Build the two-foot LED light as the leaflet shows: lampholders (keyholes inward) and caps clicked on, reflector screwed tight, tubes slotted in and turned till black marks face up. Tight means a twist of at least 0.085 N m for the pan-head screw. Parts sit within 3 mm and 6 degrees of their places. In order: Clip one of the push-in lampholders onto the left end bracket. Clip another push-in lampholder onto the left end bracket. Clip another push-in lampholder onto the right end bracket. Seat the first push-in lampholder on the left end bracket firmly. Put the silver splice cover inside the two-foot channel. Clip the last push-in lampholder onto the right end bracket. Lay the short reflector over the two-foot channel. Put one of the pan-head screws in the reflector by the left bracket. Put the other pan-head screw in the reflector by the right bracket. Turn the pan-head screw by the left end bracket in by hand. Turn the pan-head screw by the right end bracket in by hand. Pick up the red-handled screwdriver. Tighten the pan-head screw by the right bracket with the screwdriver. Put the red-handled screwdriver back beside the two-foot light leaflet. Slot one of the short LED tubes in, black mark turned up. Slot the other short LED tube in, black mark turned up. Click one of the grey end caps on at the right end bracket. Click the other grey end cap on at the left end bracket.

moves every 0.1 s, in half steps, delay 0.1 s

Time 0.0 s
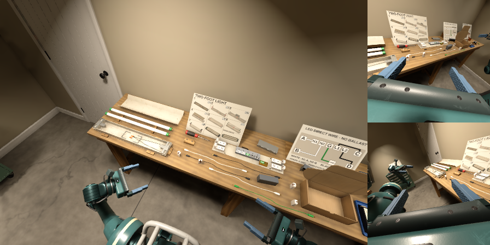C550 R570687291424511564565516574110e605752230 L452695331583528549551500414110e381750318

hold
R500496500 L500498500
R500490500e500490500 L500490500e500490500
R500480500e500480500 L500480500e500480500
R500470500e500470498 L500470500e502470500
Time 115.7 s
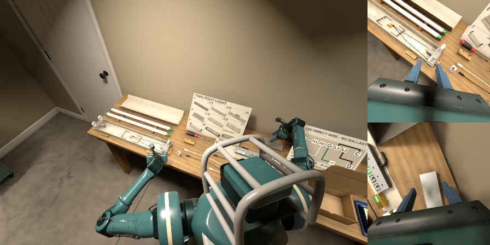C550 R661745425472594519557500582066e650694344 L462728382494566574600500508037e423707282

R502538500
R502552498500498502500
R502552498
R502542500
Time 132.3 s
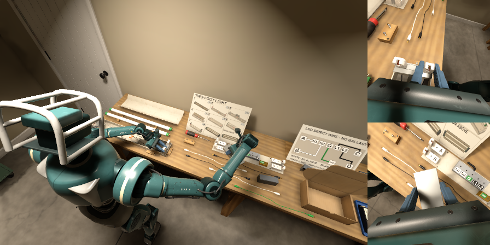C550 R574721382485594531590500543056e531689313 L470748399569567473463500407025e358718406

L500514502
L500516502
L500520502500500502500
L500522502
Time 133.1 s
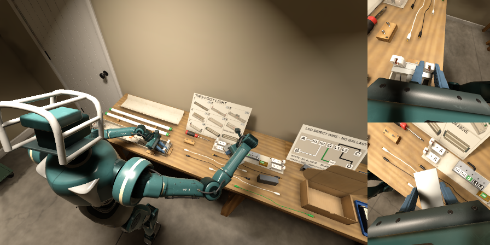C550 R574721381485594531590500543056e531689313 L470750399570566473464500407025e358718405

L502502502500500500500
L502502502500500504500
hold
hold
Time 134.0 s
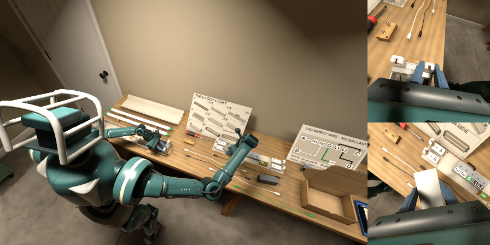C550 R574721382485594531590500543056e531689313 L470750399569567473464500407025e358718406

hold
L500494500
hold
hold
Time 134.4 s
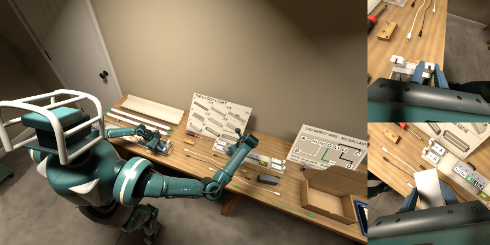C550 R574721382485594531590500543056e531689313 L470750399569568474464500407025e358718406

L500500500
hold
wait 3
L498498500500500500512
hold
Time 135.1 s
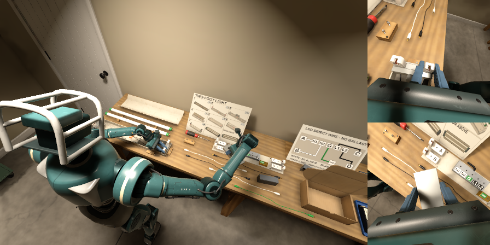C550 R574721382485594531590500543056e531689313 L470750399569568474464500407025e358718406

L500498500
L500502500
R484502501500496500500 L496486502
R456504504500490500500 L488458505
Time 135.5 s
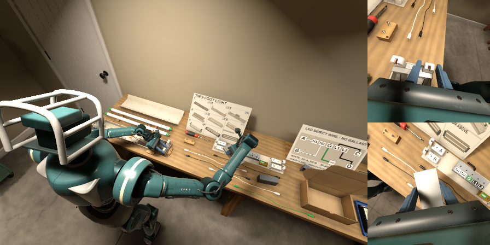C550 R574721382485594531590500544056e531689313 L470749399569568474464500407037e358718406

R426506507500482500500 L471440517500492500500
R401508510500474500500 L449444532498480500500
R387510511500472500500e489526473 L432462545498468500500
R381510511500470502500e487528481 L428478549500462500500
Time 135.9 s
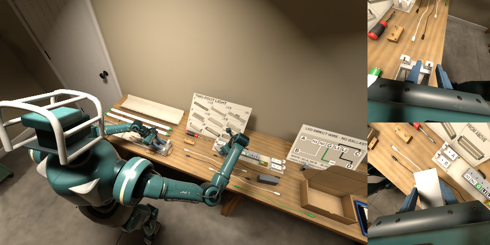C550 R557723383481594529583499556056e529694306 L463738404571567480474500404037e348715409

R381512511500470502500e489524487 L428490551500460500500
R383512511500470502500e497504486 L428492553500460500500
R385512511500472502500e498502494 L428494551500462500500
R385510509500470502500 L428494551500462500500
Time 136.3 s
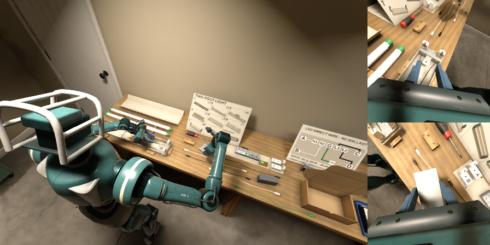C550 R532725386475594524569500573056e528696303 L447735415574567502503500400037e332715405

R383510509500470502500 L426494551500460500500
R383510511500470500500 L424492551500460500500
R387510511500472500500 L426494551500460500500
R393510511500474500500 L426494551500462500500
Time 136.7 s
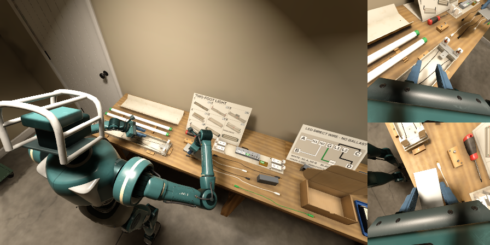C550 R508728388471594518551500586056e525701308 L431733426571567523531500405037e318714400

R408508508500476500500e495510534 L426492551500462500500
R430506507500482502500 L424492551500460500500
R458504504500490502500 L422494551500460502500
R482502501 L422494551500460502500
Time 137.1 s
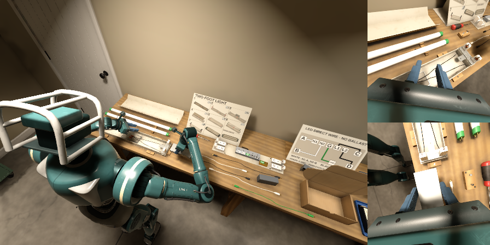C550 R490729390468594513538500593056e524704314 L414732437562566542557500418037e309711395

R498500500500498500500 L422492549500460500500
L422492549500460500500
L422492549500460500500
R500498500 L424494547500462500500
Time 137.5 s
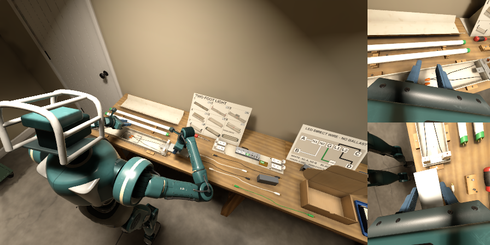C550 R489729390468594513536500593056e524704314 L398730447547567558578499438037e302708391

L434496537500468500500e480482491
L449496530500474502500
L469496519500484502500
hold
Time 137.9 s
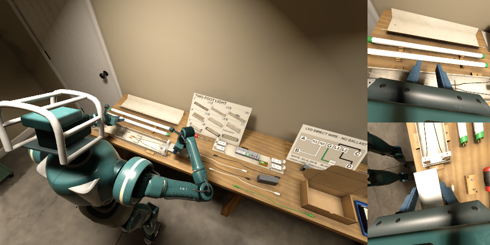C550 R489729390468594513537500593056e524704314 L385729455533567567590500456037e299705389

hold
hold
hold
B500503500
B501506500
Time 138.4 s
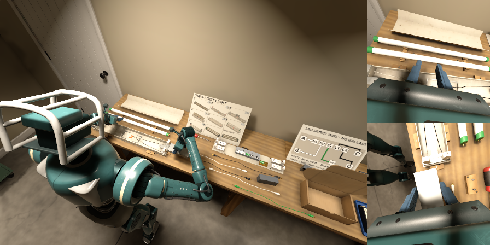C550 R489729390468594513537500593056e524704315 L384728455532567567590500457037e298705390

B501510500
B501513500
B501516499
B502519499
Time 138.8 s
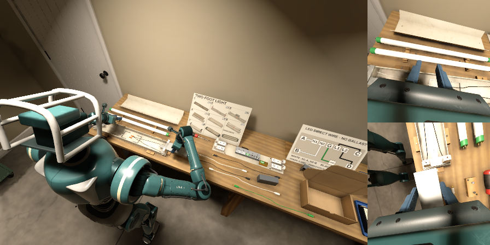C550 R485729392468594513537500593056e519704317 L380728457532567567590500457037e294705392

B503522499
B503524500
B502527500
B502530499
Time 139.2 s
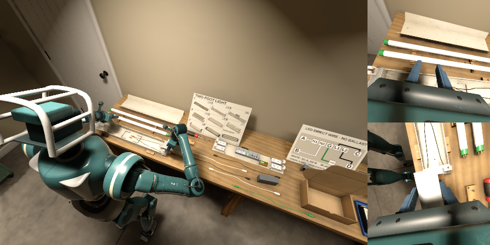C550 R476729396468594513537500593056e510704321 L372728462532567567590500457037e285705397

B503531499
B504533499
B504535499
B504537499
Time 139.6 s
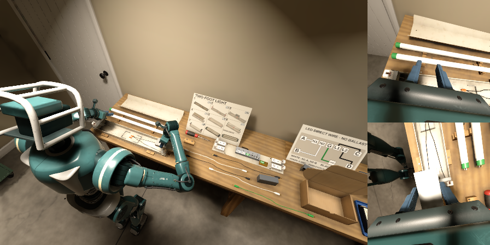C550 R464729402468594513537500593056e497704328 L360728468532567567590500457037e272705404

B504538500
B504539500
B504540499
B504540499
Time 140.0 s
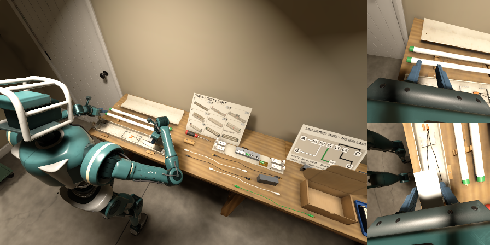C550 R450729410468594513537500593056e482704335 L346728476533567567590500456037e258705412

B504540499
B504540499
R500500500 B504540499
B504539499
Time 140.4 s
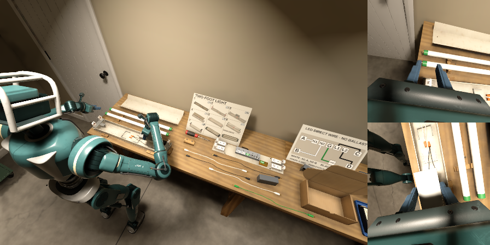C550 R435729418468594513537500593056e467704343 L331728484533567567590500456037e243705420

B503538499
B503537499
B503535499
B504533499
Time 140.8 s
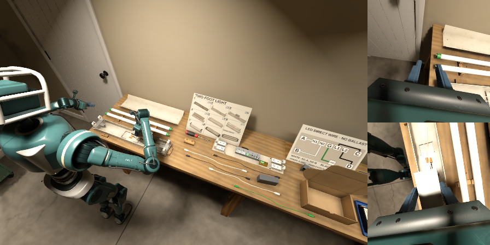C550 R420729425468594513538500593056e453704350 L317728491533567567590500456037e229705428

B504532499
B503530499
B502528500
B502525500
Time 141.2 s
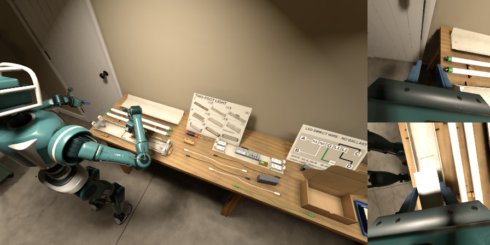C550 R409729431468594513538500593056e441704356 L305729498533567567590500456037e217705434

B502522500
B502519499
B502516499
B502513500
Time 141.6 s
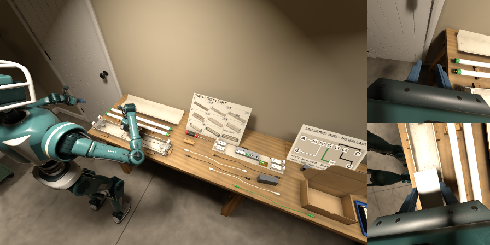C550 R401729435468594513538500592056e434704359 L297729502533567567590500456037e210705438

L500500500 B501510500
B500507500
hold
hold
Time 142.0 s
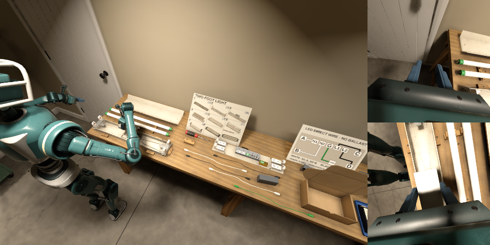C550 R397729437468594513538500592056e431704361 L294729504533567567590500456037e207705440

hold
hold
hold
R512518495
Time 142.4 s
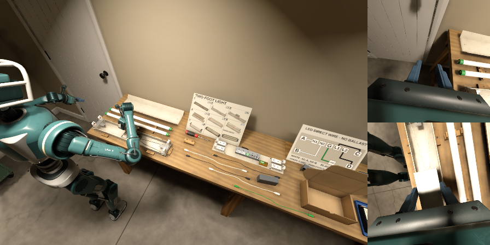C550 R398729437468594513538500592056e431704361 L294729504533567567590500456037e207705440

R527538489
R537552486
R539558486
R535550488
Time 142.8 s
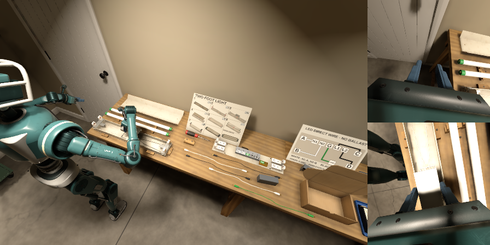C550 R403738435468594513538500592056e431704354 L294728504533567567590500456037e207705440

R524534491
R514518495
hold
hold
